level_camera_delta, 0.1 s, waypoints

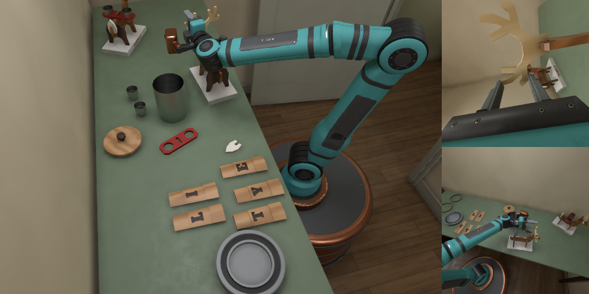R -122 644 1096, -40 -1 92, 0 100 1, 52. Camera 894, 0 78 62, 100 0 0

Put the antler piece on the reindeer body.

R500518500500502500490
